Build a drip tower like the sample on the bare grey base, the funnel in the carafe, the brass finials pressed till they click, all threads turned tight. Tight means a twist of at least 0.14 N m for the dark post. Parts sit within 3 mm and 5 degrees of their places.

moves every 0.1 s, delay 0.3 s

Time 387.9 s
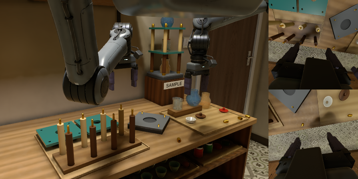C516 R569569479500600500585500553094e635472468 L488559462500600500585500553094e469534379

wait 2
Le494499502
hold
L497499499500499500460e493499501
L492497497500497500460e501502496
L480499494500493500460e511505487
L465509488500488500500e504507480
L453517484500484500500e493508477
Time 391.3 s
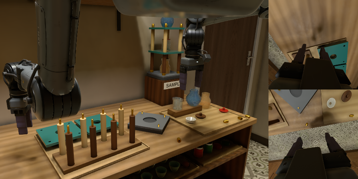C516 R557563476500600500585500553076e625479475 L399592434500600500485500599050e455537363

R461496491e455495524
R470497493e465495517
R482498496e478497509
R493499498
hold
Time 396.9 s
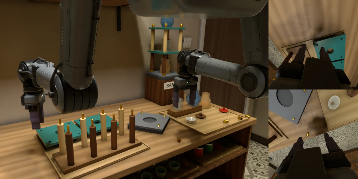C516 R562586489500600500594500534076e597536408 L411592448500600500485500599050e469537381

B519443500
B518447500
B516454500
B513462500
B510472500
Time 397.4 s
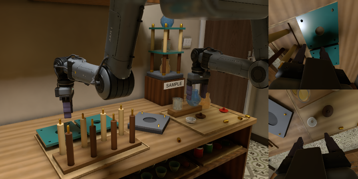C516 R586586519500600500594500534076e618536434 L435592478500600500485500599050e490537407

B506483500
hold
hold
hold
hold
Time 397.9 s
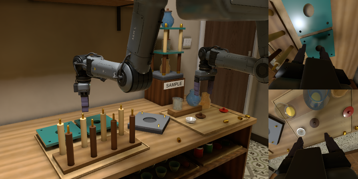C516 R595586530500600500594500534076e627536445 L444592489500600500485500599050e499537418

hold
hold
hold
R503495506501502500500
R508492515502505501500
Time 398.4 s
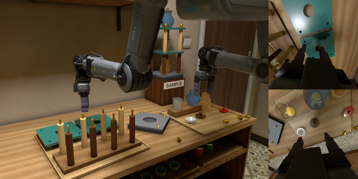C516 R594586529500600500594500534076e627536445 L443592488500600500485500599050e499537418

R515495531504510501500
R521500544506514501500
R526502552507516501500
R528502554508518501500
R529502555509519501500
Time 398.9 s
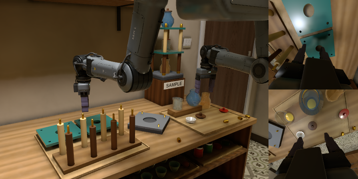C516 R599584539499600505597500523076e623538451 L443592488500600500485500599050e499537418

R528503555509519500500
R519507551509518499500
R509512542508515499500
R503518524505510499500
R500520508503506499500
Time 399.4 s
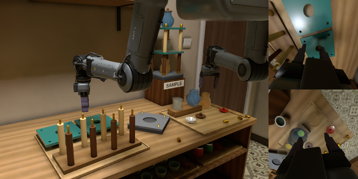C516 R614586569502598520599500489076e621540470 L443592488500600500485500599050e499537418

R500513500
hold
hold
hold
R499511501
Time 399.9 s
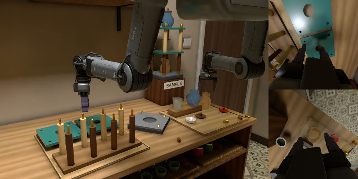C516 R616594577506597525597500475076e621539474 L443592488500600500485500599050e499537418

R499520502
R499520501499500500500
R500516500
R501509500
hold
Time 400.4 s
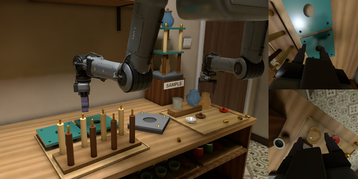C516 R616599578506597525597500475076e620539475 L443592488500600500485500599050e499537418

hold
R499500500500499500464
hold
R500500500
hold
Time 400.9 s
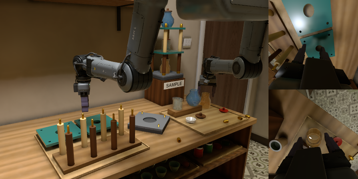C516 R616603578506597525597500476076e619539475 L443592488500600500485500599050e499537418

hold
hold
hold
hold
R500490500
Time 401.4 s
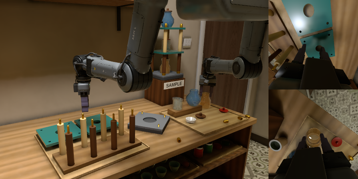C516 R616603578506597525597500476047e619539475 L443592488500600500485500599050e499537418

R500477500500498500490
R500462500500493500500
R499449500500489500500
R496442498500487500500
R490442495500485500500
R478450487500484500500
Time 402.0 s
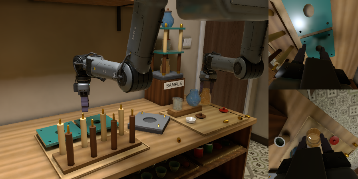C516 R615590578504597525599500483047e621539474 L443592488500600500485500599050e499537418

R466459479500483500500
R456475472500482500500
R450488468500482500500
R448496466499482500500
R448499466499481500500
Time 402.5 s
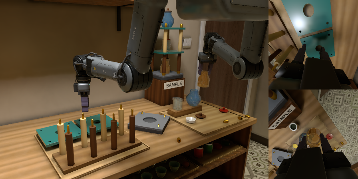C516 R604563571497596526599500513047e618540471 L443592488500600500485500599050e499537418

R447500466500480500500
R447500466500480501500
R448500466500480501500
R447500466500480500500
R447501466499480500500
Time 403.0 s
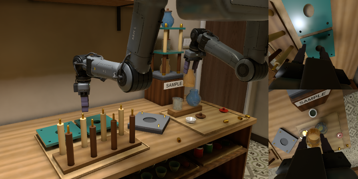C516 R572561550488597523586499551047e618540463 L443592488500600500485500599050e499537418

R447501466499480501500
R447500465500481501500
R448501465500482500500
R449506467500482500500
R451515468500482500500
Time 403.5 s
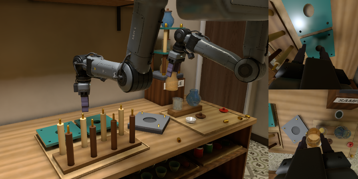C516 R543562532480597516562499579047e615540464 L443592488500600500485500599050e499537418

R459530473499483500500
R469543479499484501500
R482551487500486501500
R493553494500487500500
R499543499500491500500
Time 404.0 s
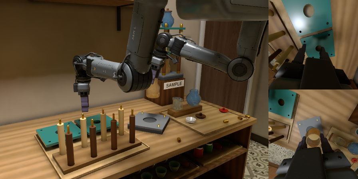C516 R520572517477597509536500593047e608539466 L443592488500600500485500599050e499537418

R500528500500495500500
R500514500500498500500
hold
hold
hold
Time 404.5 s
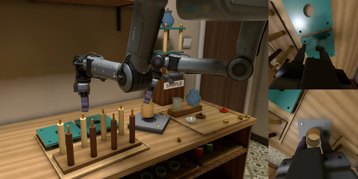C516 R517593515475597505519499598047e609539468 L443592488500600500485500599050e499537418

R506503499
R511506498
R509506498
R504505499
R501506500
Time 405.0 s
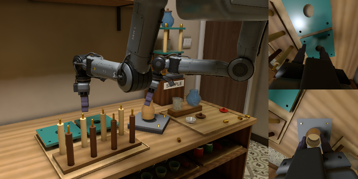C516 R520595514475597505519500598047e611540467 L443592488500600500485500599050e499537418

R501506500
R501507500
R500507500
R500504500
hold
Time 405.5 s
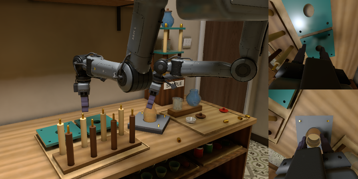C516 R521599514475597505519500598047e613540467 L443592488500600500485500599050e499537418

hold
R500502499500500500529
hold
hold
hold
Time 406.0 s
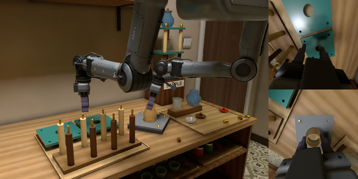C516 R521599514475597505519500598047e613540467 L443592488500600500485500599050e499537418

hold
R500501500
hold
hold
hold
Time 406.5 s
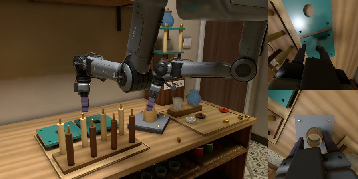C516 R521600514475597505519500598076e613540467 L443592488500600500485500599050e499537418

hold
R500496500
R500491500500500500496
R500486500
R503483500500501500500
R520487502500504500500
R538494504500508500500
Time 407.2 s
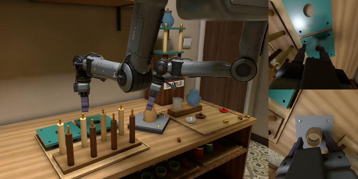C516 R521597514475597505519500598076e612540466 L443592488500600500485500599050e499537418

R550503505500510500500
R553508505500512500500
R554509505500513500500
R555509506500513500500
R555510505500513500500
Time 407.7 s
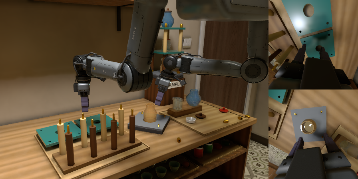C516 R538594515475597508531500595072e625539455 L443592488500600500485500599050e499537418

R553511505500512500500
R547517505500511500500
R538523504500509500500
R523524502500506499500
R509520501500504499500
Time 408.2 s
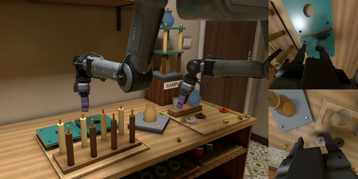C516 R568599518478597514553500585072e634533438 L443592488500600500485500599050e499537418

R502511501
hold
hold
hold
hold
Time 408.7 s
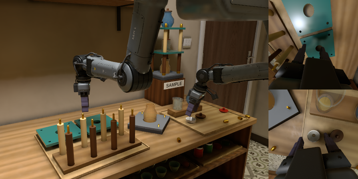C516 R577609518479597515560500580072e636532438 L443592488500600500485500599050e499537418

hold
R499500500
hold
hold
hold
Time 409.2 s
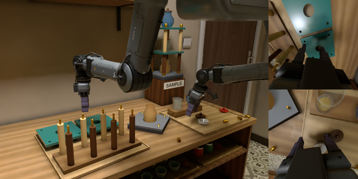C516 R577609518480597515560500580072e637532438 L443592488500600500485500599050e499537418

R507495497498499497500
R517492494496498494500
R531496489493497490500
R541502486490497486500
R535506488492498488500
